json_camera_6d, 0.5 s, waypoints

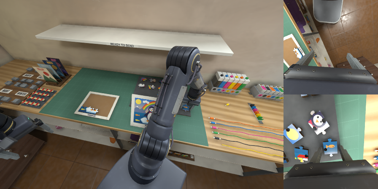R 329 97 777, 0 66 75, 96 22 -19, 56. L -426 188 413, 0 66 75, -60 60 -53, 110. Base. Head -53 49. Camera 675, 0 -66 -75
{"right": {"position": [0.329, 0.097, 0.777], "rotation": [0.295, -0.718, 0.631, 0.956, 0.222, -0.193], "gripper": 0.056}, "left": {"position": [-0.426, 0.188, 0.413], "rotation": [0.800, 0.451, -0.396, -0.600, 0.601, -0.527], "gripper": 0.110}, "base": [0.000, 0.000, 0.000], "head": [-0.927, 0.851]}

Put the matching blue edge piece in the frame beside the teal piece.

{"right": {"position": [0.329, 0.098, 0.779], "rotation": [0.301, -0.717, 0.629, 0.954, 0.227, -0.198], "gripper": 0.016}, "left": {"position": [-0.426, 0.188, 0.413], "rotation": [0.800, 0.452, -0.396, -0.600, 0.602, -0.526], "gripper": 0.110}, "base": [0.000, 0.000, 0.001], "head": [-0.927, 0.851]}
